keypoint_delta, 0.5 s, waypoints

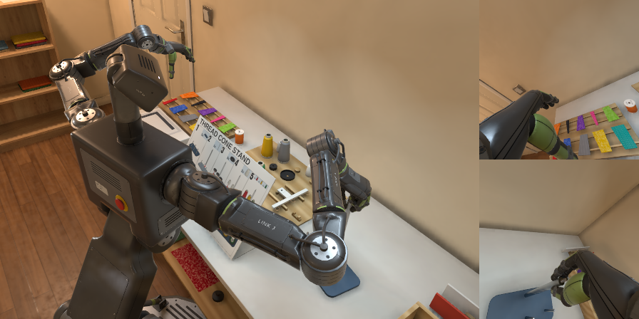R 325 769 794, 0 100 1, 98 0 -18, 6, tips 14 33 125, 24 54 125, 6 55 125, -10 42 56, -22 42 51. L -210 678 1458, 17 96 20, -62 26 -74, 96, tips 15 12 123, 21 -106 124, 4 -106 125, -13 -107 122, -28 -104 102. Base. Camera 1008, 2 61 79, 100 -2 0

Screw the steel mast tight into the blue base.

R502501501485499497511500501t500493500i501508500m500508500r500499502l501499501 L501500500 B500500500
